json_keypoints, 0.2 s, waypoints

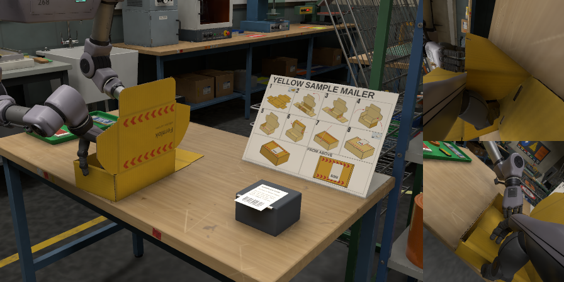R 315 -103 867, 1 -10 -100, -7 99 -10, 51, tips 15 14 124, 23 80 125, 5 80 125, -14 81 122, -35 82 110. L 344 99 819, 68 12 -72, -15 99 3, 0, tips 16 -42 122, 21 -55 124, 5 -52 124, -11 -51 122, -29 -52 109. Base. Camera 1269 -757 1342, -60 73 -33, 77 64 0
{"right": {"points": [314.8, -90.8, 986.7, 317.9, -137.9, 870.9, 312.8, -67.6, 863.8], "thumb": [15.0, 14.1, 124.4], "index": [23.5, 79.8, 124.9], "middle": [5.0, 80.2, 125.0], "ring": [-13.8, 80.9, 121.7], "little": [-35.3, 81.6, 109.8]}, "left": {"points": [262.7, 84.7, 906.4, 342.6, 109.1, 819.6, 345.6, 89.3, 819.1], "thumb": [15.8, -41.8, 121.9], "index": [21.2, -54.8, 123.7], "middle": [5.0, -52.2, 124.1], "ring": [-11.1, -50.9, 121.6], "little": [-29.2, -52.3, 109.1]}, "base": [0.0, 0.0, 0.000]}

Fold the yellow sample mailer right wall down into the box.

{"right": {"points": [313.7, -92.2, 972.7, 316.9, -140.0, 857.0, 311.9, -69.0, 849.6], "thumb": [15.2, 13.3, 124.3], "index": [23.6, 79.9, 125.1], "middle": [5.0, 81.0, 125.2], "ring": [-14.1, 80.7, 121.7], "little": [-34.8, 81.1, 109.7]}, "left": {"points": [261.7, 85.4, 897.8, 341.6, 109.8, 811.0, 344.4, 90.0, 810.3], "thumb": [18.9, -66.1, 109.8], "index": [20.3, -40.4, 117.5], "middle": [5.0, -45.7, 120.9], "ring": [-11.3, -51.5, 121.4], "little": [-29.4, -52.3, 109.1]}, "base": [-0.3, -0.2, 0.000]}
